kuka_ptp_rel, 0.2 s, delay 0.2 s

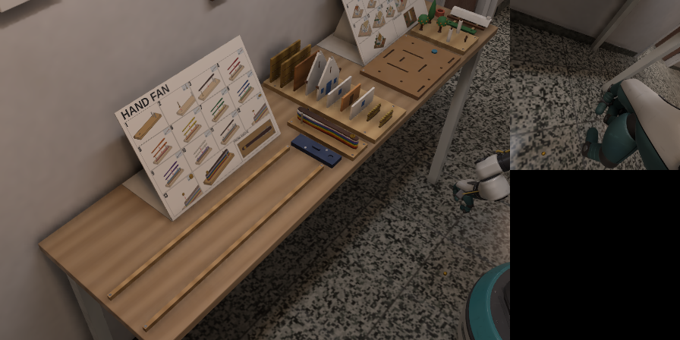R joints 8 12 41 143 43 -74, 277 -361 394, 0 0 -100, 19 -98 0, 11, tips 17 28 107, 17 66 108, 7 43 74, -10 41 66, -21 39 59. Torso joints 291. Base. Camera 993 898 1866, -1 -70 -72, -100 2 0

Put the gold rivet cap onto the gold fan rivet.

PTP_REL {A1 0.21, A2 -0.02, A3 0.66, A4 -0.12, A5 -0.07, A6 0.33}
GRIP(11.5)
SET_torso({t1 -17.8})
